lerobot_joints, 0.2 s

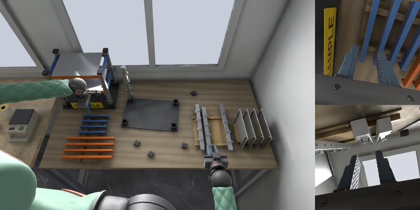R joints -34 32 12 119 33 -19 1, 540 -487 78, 92 9 -38, -10 100 0, 29. L joints 70 48 -96 105 -109 74 -23, 702 224 111, 0 0 -100, -99 -10 0, 32. Torso joints 911. Base. Camera 51 -285 1107, 58 9 -81, 11 -99 -3
{"right_j1.pos": -33.9, "right_j2.pos": 32.3, "right_j3.pos": 12.3, "right_j4.pos": 119.4, "right_j5.pos": 32.8, "right_j6.pos": -19.4, "right_j7.pos": 0.9, "right_grip.pos": 26, "left_j1.pos": 70.2, "left_j2.pos": 48.2, "left_j3.pos": -96.4, "left_j4.pos": 105.4, "left_j5.pos": -109.2, "left_j6.pos": 73.6, "left_j7.pos": -23.3, "left_grip.pos": 29, "t1.pos": 910.9, "forward.pos": 0.0, "left.pos": 0.0, "turn_left.pos": 0.0}

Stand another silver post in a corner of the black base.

{"right_j1.pos": -32.5, "right_j2.pos": 31.4, "right_j3.pos": 9.3, "right_j4.pos": 114.5, "right_j5.pos": 32.6, "right_j6.pos": -9.0, "right_j7.pos": -0.9, "right_grip.pos": 26, "left_j1.pos": 70.2, "left_j2.pos": 48.2, "left_j3.pos": -96.4, "left_j4.pos": 105.4, "left_j5.pos": -109.2, "left_j6.pos": 73.6, "left_j7.pos": -23.3, "left_grip.pos": 29, "t1.pos": 911.1, "forward.pos": 0.1, "left.pos": 0.1, "turn_left.pos": 0.0}
